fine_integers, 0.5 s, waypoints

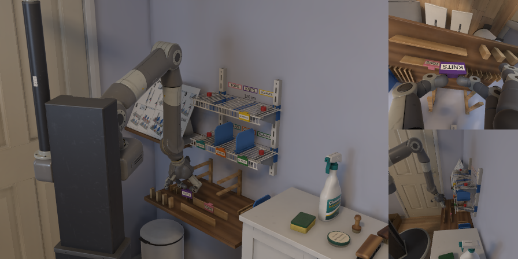R 559 -149 118, 37 -15 -92, 36 93 -1, 17, tips 0 -23 158, 30 107 169, 0 17 160, -30 108 170. Base. Camera -1366 -697 1131, 91 25 -34, 26 -97 0
55947,-14864,11829,5047,26930,-1161,1653,0,-2264,15777,3034,10736,16923,0,1719,15962,-3034,10778,17002,0,0,0

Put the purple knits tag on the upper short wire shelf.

56262,-17875,23610,5245,26850,-811,149,0,-1488,15437,3034,9588,17607,0,677,15518,-3034,10076,17391,3,-1,-1
